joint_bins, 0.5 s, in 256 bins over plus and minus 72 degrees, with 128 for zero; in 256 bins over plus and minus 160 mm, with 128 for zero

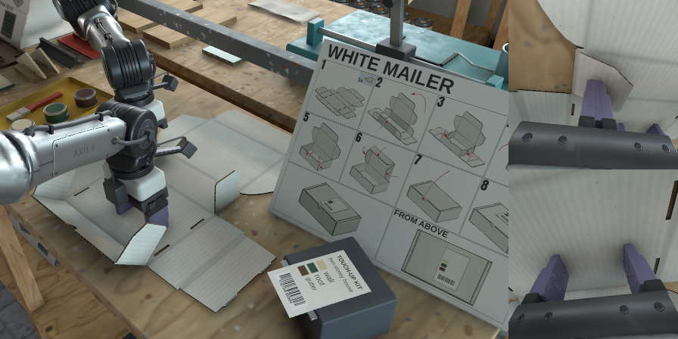R joints 48 35 -95 99 49 -69 17, 387 -143 15, 0 0 -100, 83 -55 0, 72. L joints 15 14 -56 102 18 -93 115, 349 18 32, 8 -5 -100, 83 -54 10, 0. Torso joints 543. Base. Camera 660 -738 604, -11 78 -62, 99 13 0

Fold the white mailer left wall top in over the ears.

128 128 128 128 128 128 128 197 126 144 133 139 138 129 125 1 128 128 128 128
